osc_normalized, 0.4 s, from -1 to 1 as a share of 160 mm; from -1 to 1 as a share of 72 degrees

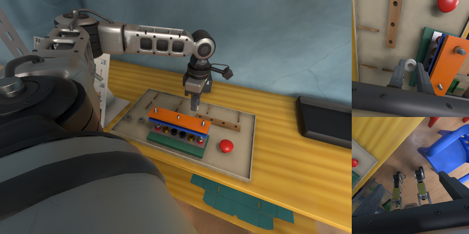R 393 -91 332, 0 0 -100, 0 -100 0, 110. L 408 375 136, 1 0 -100, -86 -51 -1, 22. Base. Head 53 45. Camera 89 65 508, 43 57 -70, 80 -60 0

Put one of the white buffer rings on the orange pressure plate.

[0.000, 0.000, 0.000, 0.000, 0.000, 0.000, -1.00, -0.210, -0.414, 0.200, 0.000, 0.000, 0.000, 0.75, 0.000, 0.000, 0.000, 0.000, 0.000]
